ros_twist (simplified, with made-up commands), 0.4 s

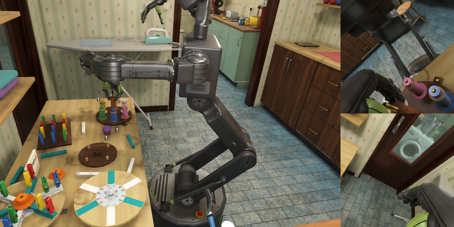R 288 -401 1208, 0 0 -100, 100 0 0, 96, tips 15 -12 123, 21 106 124, 4 106 125, -13 107 122, -28 104 102. L 433 39 893, 0 -1 -100, 99 16 0, 20, tips 15 -29 124, 23 -64 125, 7 -64 125, -10 -43 56, -22 -42 51. Base. Camera 106 1141 1437, 2 -87 -49, -100 -6 5

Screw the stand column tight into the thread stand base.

right_twist: {linear: {x: 0.000, y: -0.001, z: 0.000}, angular: {x: 0.00, y: 0.00, z: 0.00}}
right_gripper: {position: 0.096}
right_thumb: {thumb_x: 0.000, thumb_y: 0.000, thumb_z: 0.000}
right_index: {index_x: 0.000, index_y: 0.000, index_z: 0.000}
right_middle: {middle_x: 0.000, middle_y: 0.000, middle_z: 0.000}
right_ring: {ring_x: 0.000, ring_y: 0.000, ring_z: 0.000}
right_little: {little_x: 0.000, little_y: 0.000, little_z: 0.000}
left_twist: {linear: {x: 0.000, y: 0.000, z: 0.000}, angular: {x: 0.02, y: 0.00, z: -1.91}}
left_gripper: {position: 0.005}
left_thumb: {thumb_x: 0.000, thumb_y: 0.005, thumb_z: 0.001}
left_index: {index_x: 0.002, index_y: -0.005, index_z: 0.001}
left_middle: {middle_x: 0.001, middle_y: -0.003, middle_z: 0.001}
left_ring: {ring_x: 0.000, ring_y: 0.000, ring_z: 0.000}
left_little: {little_x: 0.000, little_y: 0.000, little_z: 0.000}
cmd_vel: {linear: {x: 0.000, y: 0.000}, angular: {z: 0.000}}
